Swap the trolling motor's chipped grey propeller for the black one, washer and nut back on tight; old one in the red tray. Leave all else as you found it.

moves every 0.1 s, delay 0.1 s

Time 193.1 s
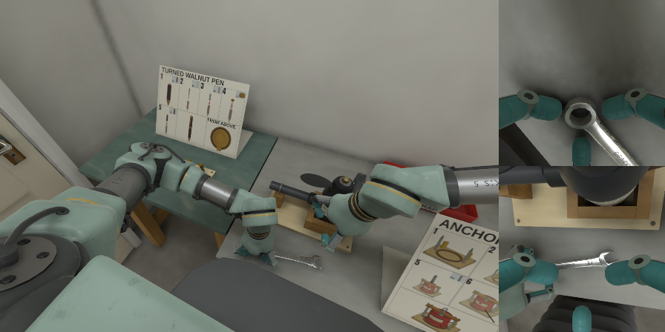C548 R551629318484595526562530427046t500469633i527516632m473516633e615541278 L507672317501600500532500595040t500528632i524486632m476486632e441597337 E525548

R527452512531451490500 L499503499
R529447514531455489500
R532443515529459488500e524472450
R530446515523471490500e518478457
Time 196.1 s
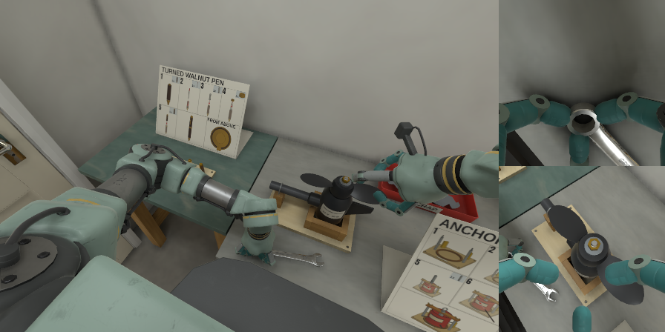C548 R567599328469579553595531509046t500469633i527516632m473516633e630524250 L507673317500600500532500595021t500521631i516490631m488490629e442598337 E525548

L500465499m511511491
L499452499
L499439499
L499429499t500485490i485510489m512512489
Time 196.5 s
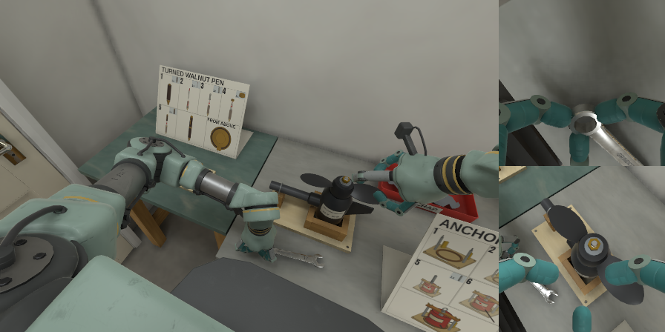C548 R567599328469579553595531509046t500469633i527516632m473516633e630524250 L507665317500600500532500595021t500522632i515491630m487490631e442593340 E525548

L500424499500497499500e504455517
L499423499500493499500i486509490m511514488e503455515
L499432499500485497500e500463510
L499442499500479496500
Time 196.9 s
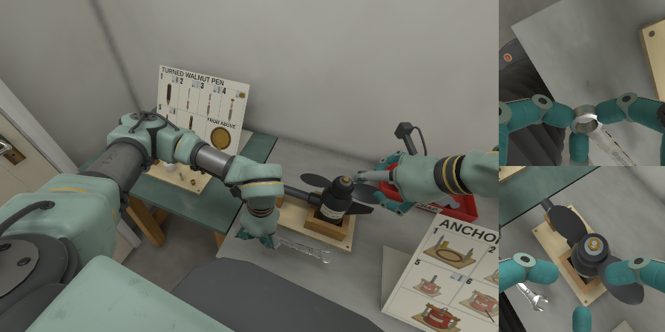C548 R567599328469579553595531509046t500469633i527516632m473516633e630524250 L507641317501600501529499596020t500521632i515492630m487490631e443579345 E525548

L499453499500474495500
L500458500500473495500t500485489m511515487
L503460502500473495500
L506460505500474495500i487508491m510516488
